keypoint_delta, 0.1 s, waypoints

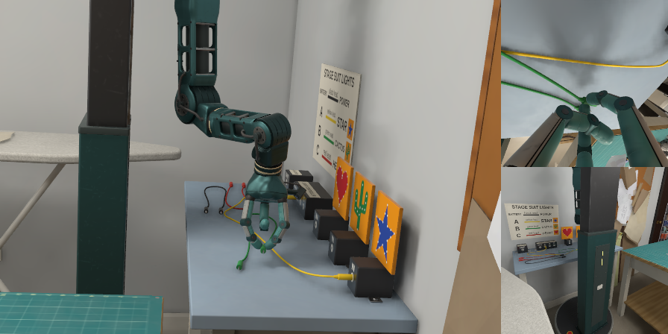R 61 447 1322, 1 93 -36, 0 -36 -93, 19, tips 0 29 105, 11 6 150, -10 6 150. Base. Camera 491, 2 21 98, 100 -7 0

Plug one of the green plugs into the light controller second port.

R499494575519494490532504519t500500500i485491489m516491489 B500500499
